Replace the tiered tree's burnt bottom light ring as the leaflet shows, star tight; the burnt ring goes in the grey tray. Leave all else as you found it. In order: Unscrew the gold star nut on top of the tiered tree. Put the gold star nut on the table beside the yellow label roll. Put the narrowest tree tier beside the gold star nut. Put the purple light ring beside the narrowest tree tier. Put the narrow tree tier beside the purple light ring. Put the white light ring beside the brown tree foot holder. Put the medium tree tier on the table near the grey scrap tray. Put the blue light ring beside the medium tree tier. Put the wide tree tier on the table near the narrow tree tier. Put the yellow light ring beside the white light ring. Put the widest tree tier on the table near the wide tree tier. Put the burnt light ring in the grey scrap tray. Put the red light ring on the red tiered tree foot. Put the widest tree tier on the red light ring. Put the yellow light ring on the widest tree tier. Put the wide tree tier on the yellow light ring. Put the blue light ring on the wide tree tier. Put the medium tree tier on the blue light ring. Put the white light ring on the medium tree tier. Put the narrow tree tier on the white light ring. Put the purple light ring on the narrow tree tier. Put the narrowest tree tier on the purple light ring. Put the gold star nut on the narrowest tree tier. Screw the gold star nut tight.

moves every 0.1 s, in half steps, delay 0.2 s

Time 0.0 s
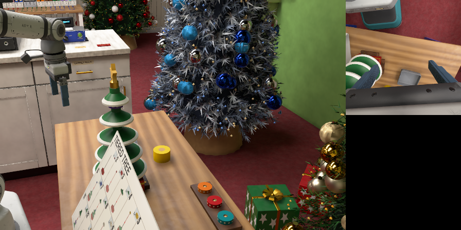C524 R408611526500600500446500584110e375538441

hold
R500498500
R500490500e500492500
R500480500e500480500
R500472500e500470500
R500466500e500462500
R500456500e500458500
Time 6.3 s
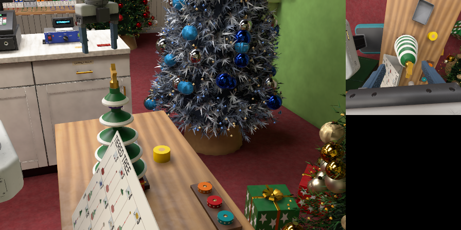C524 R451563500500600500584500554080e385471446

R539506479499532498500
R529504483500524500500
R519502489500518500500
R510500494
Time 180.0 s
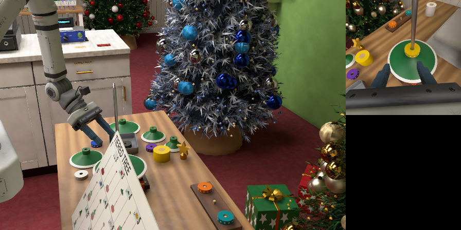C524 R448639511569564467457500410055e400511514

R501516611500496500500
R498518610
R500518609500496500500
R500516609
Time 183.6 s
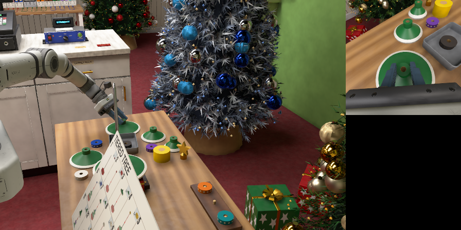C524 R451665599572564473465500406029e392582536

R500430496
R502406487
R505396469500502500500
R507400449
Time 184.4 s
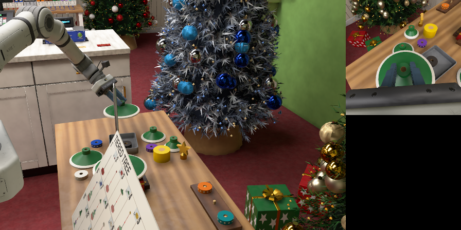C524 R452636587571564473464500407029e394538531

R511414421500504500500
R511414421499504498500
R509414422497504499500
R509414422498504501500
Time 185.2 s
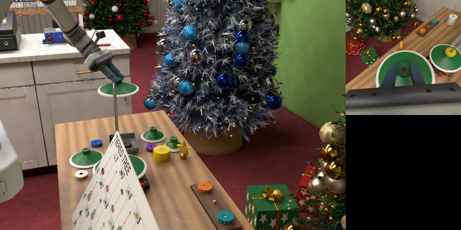C524 R455601555570565470461501408029e393498505

R509414422500504500500
R511414421498504501500
R512418418
R511424417499504498500
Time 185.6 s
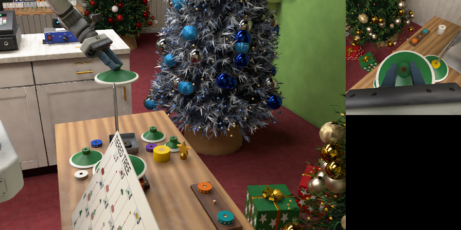C524 R456585540570565469459501409029e392488492

R511440409
R511456402
R515476396500502500500
R514492394
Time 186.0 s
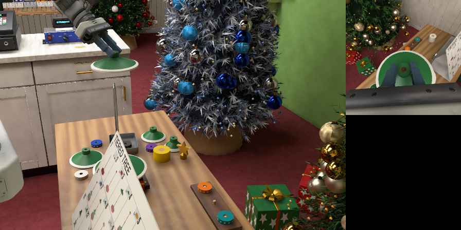C524 R458570522569564467457501410029e388477473

R512506400
R510516415498502501500
R508526447
R503530477
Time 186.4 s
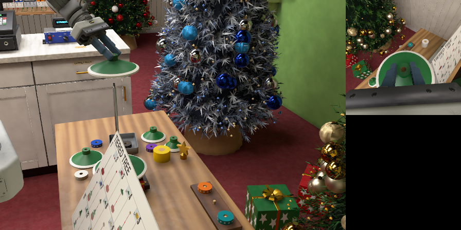C524 R460568501569564467456501410029e384472457

R500520496
hold
hold
hold
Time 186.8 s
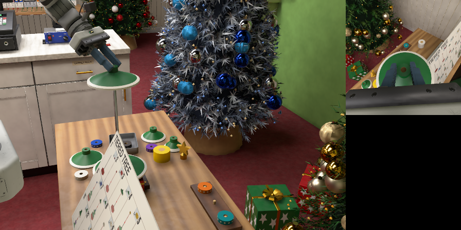C524 R461573494568565466456500410029e385472456

hold
R500500500
hold
hold
R500500500
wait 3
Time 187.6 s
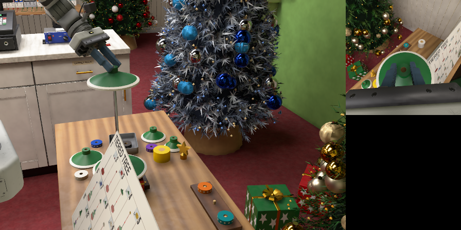C524 R461574494568565466456500410029e385472456

R500510500
R502522499
R502534499
R500542500
R500560500
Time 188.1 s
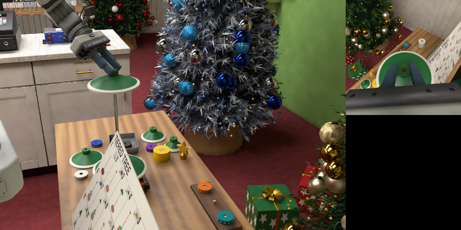C524 R461577493568565466456500410029e386473458

R500578500
R501590502
R500594500
R500596500
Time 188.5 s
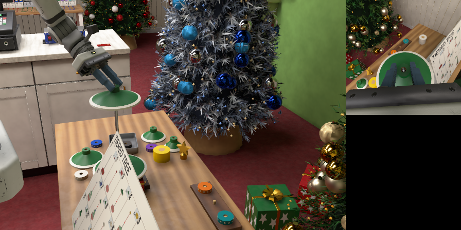C524 R461593494568565466456500410029e394478471

R500596500
R500594500
R500594500
R498590501
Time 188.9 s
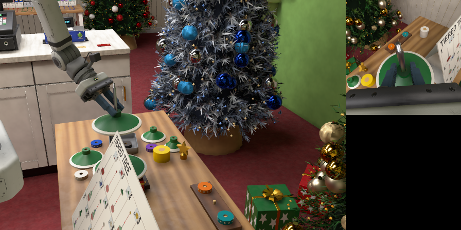C524 R461611494568565466456500410029e401485483

R498582501
R500562500500500500500
R500542500
R500526500
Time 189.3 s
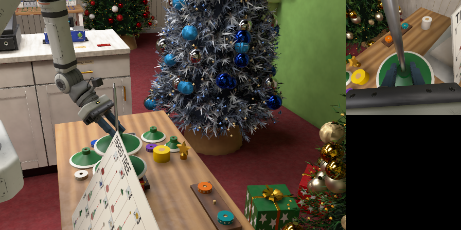C524 R461630494568565466456500410029e411501500

R500518500
R500510500
hold
hold
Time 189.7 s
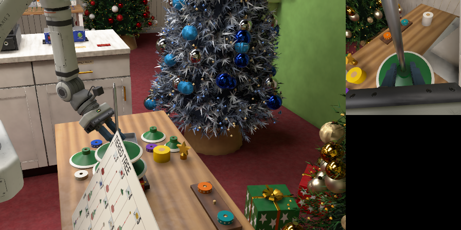C524 R461634494569564466456500410029e413505503

R500504500500500500510
hold
hold
hold
R492494502502500499525
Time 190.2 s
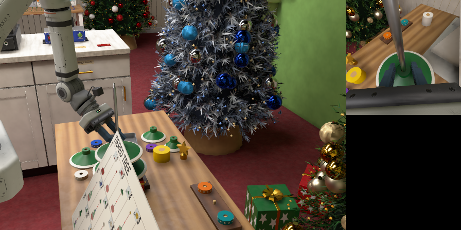C524 R461634494569564466456500410039e413505503

R482486509
R464476517
R445466526
R438470540
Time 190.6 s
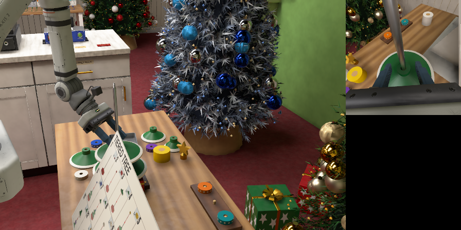C524 R459633495569564466456500410061e409503503

R441488557
R451514574
R461536586
R465546593
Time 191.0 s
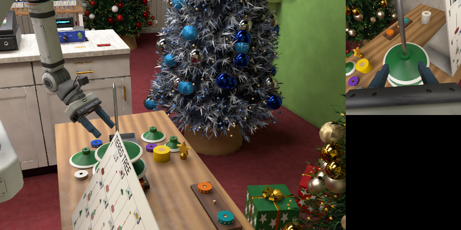C524 R447629505569564466456501410064e397502507

R467548597
R467548597
R469550596
R468550594
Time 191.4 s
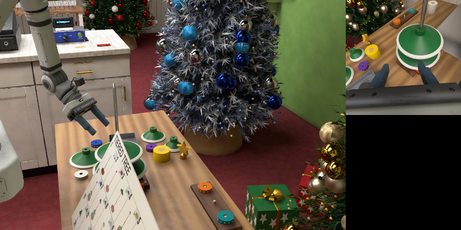C524 R440638525569564466455500411064e391514519

R468548594
R468548594
R468550591
R472556582
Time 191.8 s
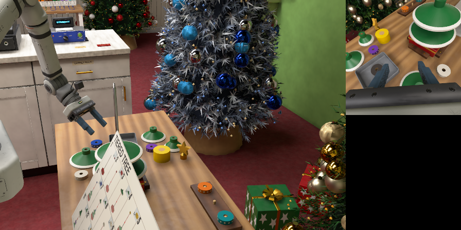C524 R434648545569564466455500411064e386528528

R476562568
R484560547501500502500
R491550524
R499532505
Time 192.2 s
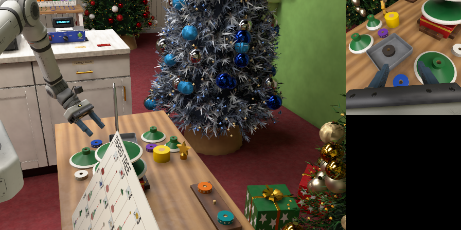C524 R429658560569564466455500411064e383541533

R500514500
hold
R500500500
hold
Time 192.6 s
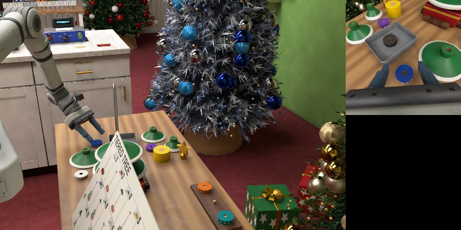C524 R428666563568564466455500411064e382549535

R502504499
R502512499
R500522500
R499528498
R499528498
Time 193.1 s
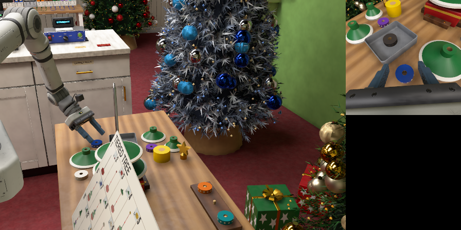C524 R428667563568564466455500411064e382550536

R500524500
R500516500
hold
hold
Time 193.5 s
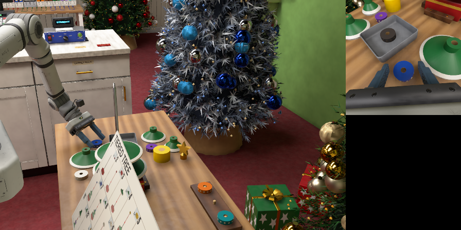C524 R428673563568564466455500411064e382555537

R500500500500500500460
R500500500500500500460
R500500500500500500460
R500498500500500500460
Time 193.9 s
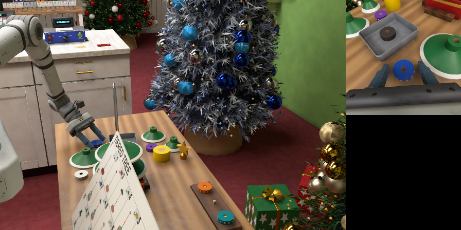C524 R428673563568564466455500411057e383556537

R500500500500500500460
R499500498500500500490
R499496498500500500490
R500482500500500500490
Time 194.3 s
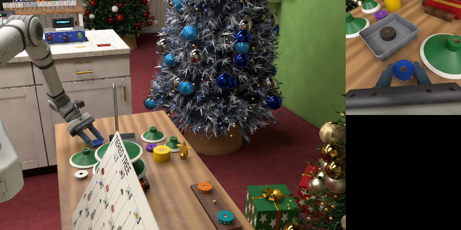C524 R428673563568564466455500411045e383556537

R500462500
R502432496
R506406490
R513394476
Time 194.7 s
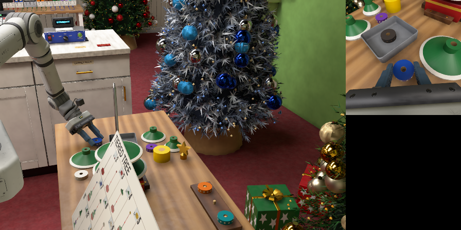C524 R428670563569564466455500411045e382552536

R520396460
R526400450
R528402446497500499500
R531404442
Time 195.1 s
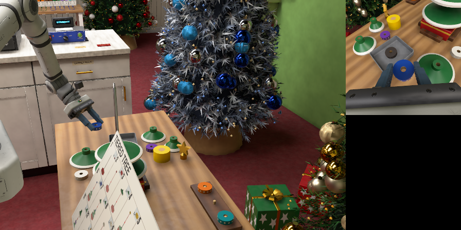C524 R431647557568565467456501410045e385527528

R531406439
R530406438
R530406438
R531408439
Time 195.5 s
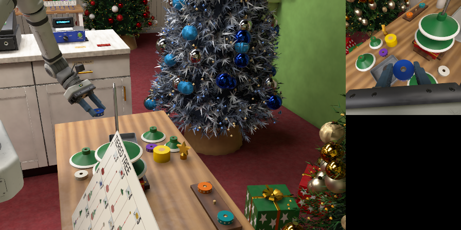C524 R437627544569565466456500410045e388508515

R531408439
R531406439
R531406439
R531406439
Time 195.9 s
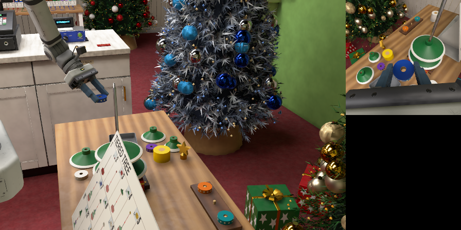C524 R443608531569565466456500410045e389492498

R533408438
R532410437
R533414431
R537428426
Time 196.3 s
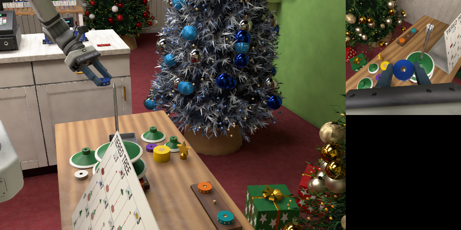C524 R449591520569564466456500410045e389482483

R541448420
R542480422
R537506429
R524526455
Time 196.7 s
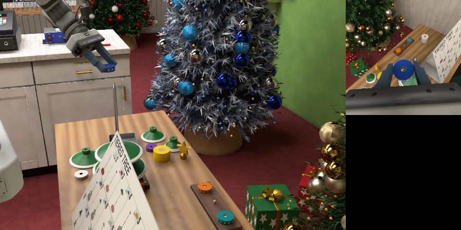C524 R457576502569564466456500410045e386474461

R509530480
R502522496
hold
hold
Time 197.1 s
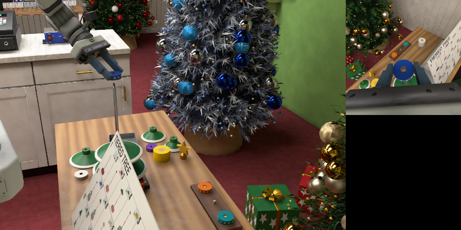C524 R461581494569564466455500410045e388474462

hold
hold
hold
R499508498
R499516498
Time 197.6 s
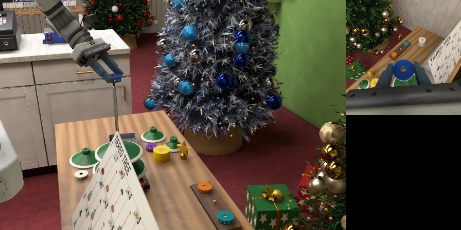C524 R461581494569564466456500410045e388474462

R500526500
R501534502
R500552500
R500568500
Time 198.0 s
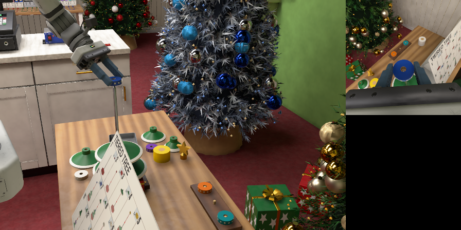C524 R461585493569564466455500410045e391475466

R500584500
R500594500
R498600501
R498600501502498499500
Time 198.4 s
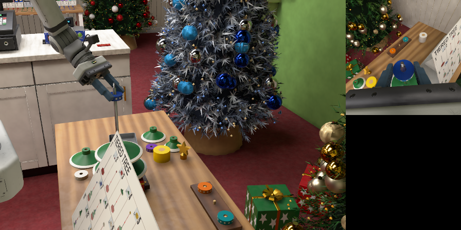C524 R461597493569564465455500411045e396480475

R500598500
R500590500
R500570500
R498548501
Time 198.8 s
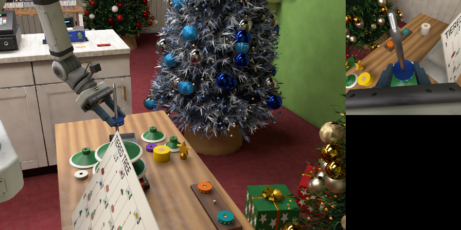C524 R461618494569564466456500410045e406492492

R500530500
R500520500
R500510500
hold
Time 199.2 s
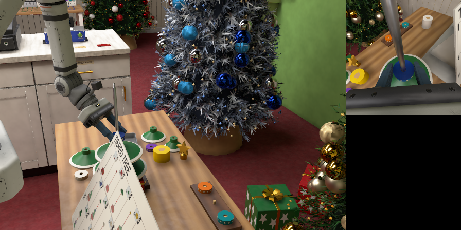C524 R461630494569564467456500410045e411501500

hold
R500502500500500500510
hold
hold
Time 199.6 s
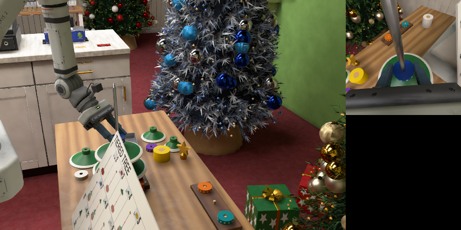C524 R461631494569564467456500410045e412502501

hold
R497498499500500500505
R487490505
R474482511
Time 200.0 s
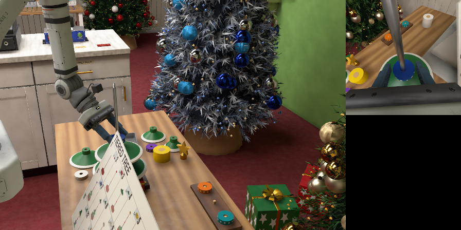C524 R461631494569564467456500410059e412503501

R454470521
R440466529
R434482542
R434508553499500503488
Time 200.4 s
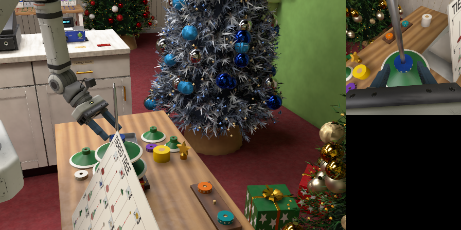C524 R454627497569564467456501410060e406500501

R441536565
R444556571
R446564574
R448566573
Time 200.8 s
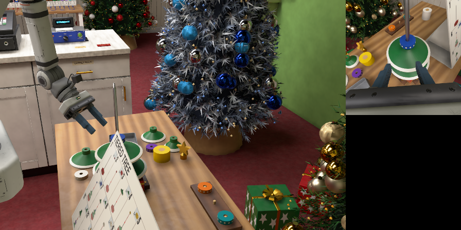C524 R440632511569564466456500410048e393504511

R449564570
R449566568
R455568562
R464568552
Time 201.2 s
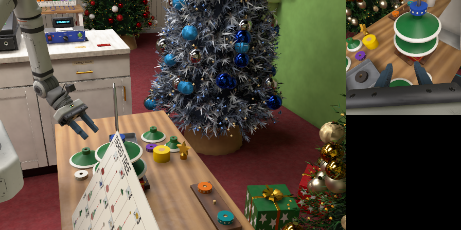C524 R430645527569564466456500410048e385518523

R476556533
R487542517
R496522505
hold
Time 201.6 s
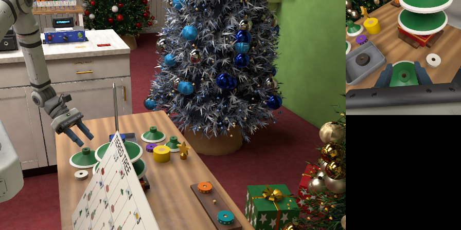C524 R424656534569564466456500410048e381529529

R500500500
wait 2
R500508500
R500518500
R502526499
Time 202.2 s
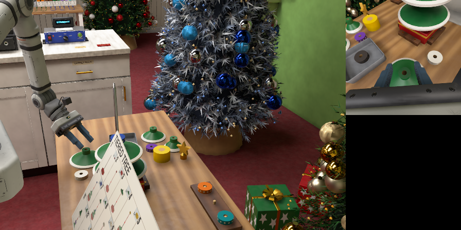C524 R424658535569565467456500410048e381532530

R502528499
R500526500
R500520500
hold
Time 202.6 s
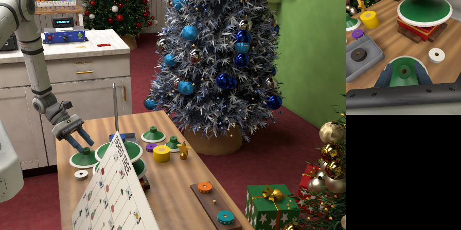C524 R424663535569565466456500410048e381536532

R499502498500502500500
hold
R500500500500500500460
R500500500500500500460
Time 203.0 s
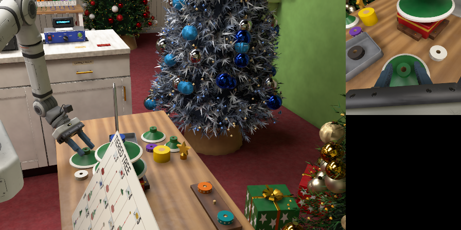C524 R424666535568564466455500410048e381538532

R500500500500500500460
R500500500500500500460
R500500500500500500464
hold
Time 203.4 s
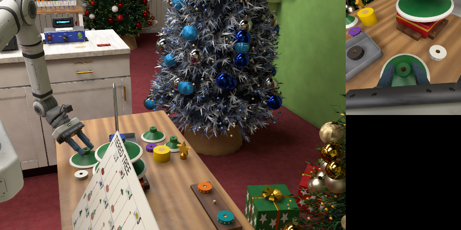C524 R424666535568564466456500410032e381538533

hold
hold
R500490500
R500476500
R502448499
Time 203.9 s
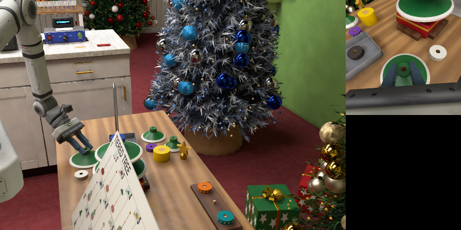C524 R424665535568564466455500410029e381538532

R502418496
R506398494
R511392487
R518392483499500498500
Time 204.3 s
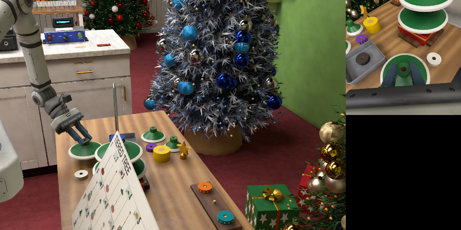C524 R425650534568565466456500410029e381524526

R522390478
R522390475
R524392474
R526394473
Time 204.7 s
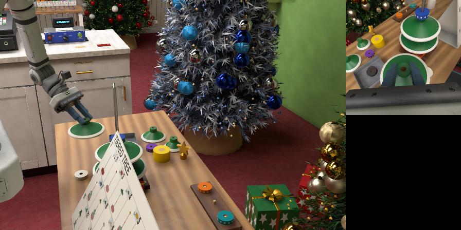C524 R428631530569564466456500410029e382510517

R525394476
R524392474
R524392474
R526394473
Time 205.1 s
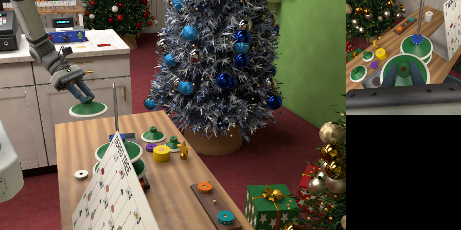C524 R433608525569564466456500410029e384493501

R527394475
R527394472
R530396468
R536408460500500500500
